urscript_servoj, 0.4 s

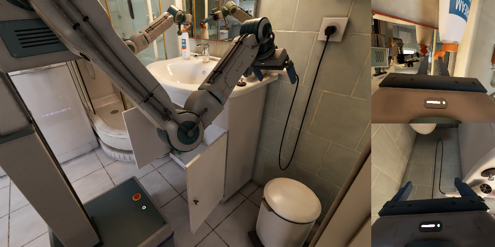R joints 23 22 102 14 -87 0, 676 -399 946, 60 -12 -79, 0 99 -15, 110. L joints 51 4 64 -27 -49 29, 916 368 1087, 85 41 -32, -43 90 0, 23. Torso joints 768. Camera 22 -721 1189, 50 68 -53, 78 -62 -7
servoj([0.4086, 0.3836, 1.7730, 0.2503, -1.5251, -0.0081]) # right
rq_move(0) # right
servoj([0.8891, 0.0725, 1.1121, -0.4760, -0.8591, 0.5033]) # left
rq_move(202) # left
set_torso([0.768])

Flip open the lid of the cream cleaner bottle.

servoj([0.4079, 0.3838, 1.7751, 0.2505, -1.5258, -0.0075]) # right
servoj([0.8345, 0.0784, 1.3265, -0.3438, -1.0437, 0.3585]) # left
rq_move(170) # left
